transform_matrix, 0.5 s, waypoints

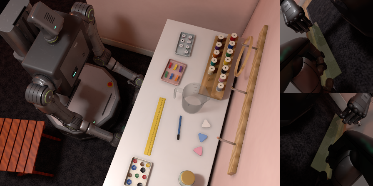R 432 -132 119, 21 0 -98, -1 100 0, 4, tips 21 24 130, 23 39 94, 7 52 89, -12 48 79, -25 46 71. L 427 120 119, 21 0 -98, 0 100 0, 4, tips 21 -24 130, 24 -39 94, 7 -52 88, -12 -48 79, -26 -46 71. Camera 793 -599 2208, -17 36 -92, 94 34 -5
right matrix: -0.977 -0.005 0.214 0.432 -0.006 1.000 -0.003 -0.132 -0.214 -0.004 -0.977 0.119; gripper: 0.004; thumb: 0.021 0.024 0.130; index: 0.023 0.039 0.094; middle: 0.007 0.052 0.089; ring: -0.012 0.048 0.079; little: -0.025 0.046 0.071
left matrix: -0.978 0.001 0.209 0.427 0.001 1.000 0.000 0.120 -0.209 0.000 -0.978 0.119; gripper: 0.004; thumb: 0.021 -0.024 0.130; index: 0.024 -0.039 0.094; middle: 0.007 -0.052 0.088; ring: -0.012 -0.048 0.079; little: -0.026 -0.046 0.071

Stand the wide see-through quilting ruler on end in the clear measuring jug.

right matrix: -0.977 -0.004 0.212 0.431 -0.004 1.000 0.000 -0.128 -0.212 -0.001 -0.977 0.177; gripper: 0.000; thumb: 0.020 0.028 0.128; index: 0.023 0.038 0.094
left matrix: -0.978 0.001 0.209 0.427 0.000 1.000 -0.004 0.116 -0.209 -0.004 -0.978 0.178; gripper: 0.000; thumb: 0.020 -0.029 0.128; middle: 0.007 -0.052 0.089; little: -0.025 -0.046 0.070
